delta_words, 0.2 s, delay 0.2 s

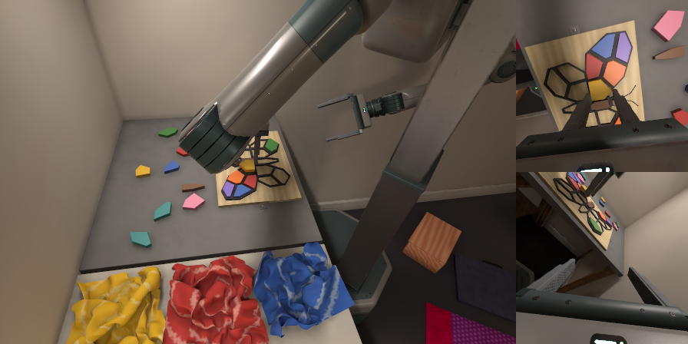R 300 634 960, -91 41 3, -27 -66 71, 128. L -8 646 728, 0 100 0, -100 0 -10, 51. Base. Camera 691, 3 69 72, 100 -5 0

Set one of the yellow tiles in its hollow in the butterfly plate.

R right 0 tipaway 0 L down 9 away 7 ccw 4 close 6 B500500500
